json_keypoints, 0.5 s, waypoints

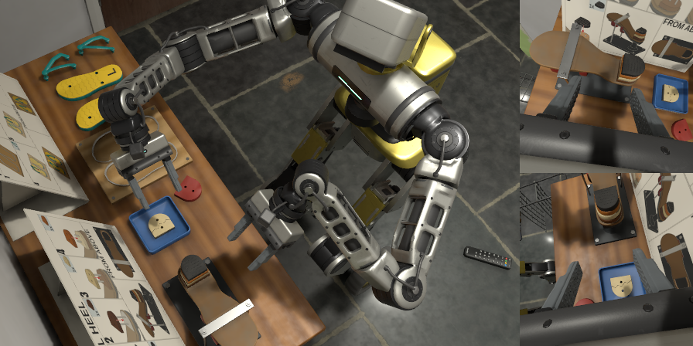R 551 -76 194, 4 67 -74, 100 -6 0, 66. L 491 135 217, 67 -4 -74, -6 -100 0, 64. Camera 804 501 1405, -33 -36 -88, -79 61 5
{"right": {"points": [546.0, -156.6, 283.0, 507.8, -73.2, 194.3, 594.1, -78.7, 194.1]}, "left": {"points": [410.7, 140.8, 306.2, 488.5, 93.7, 217.4, 493.9, 177.1, 217.3]}}

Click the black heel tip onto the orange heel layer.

{"right": {"points": [545.9, -155.9, 283.5, 507.9, -73.4, 194.0, 594.2, -79.0, 194.0]}, "left": {"points": [410.4, 140.9, 306.7, 487.7, 94.5, 217.2, 492.9, 177.9, 217.4]}}
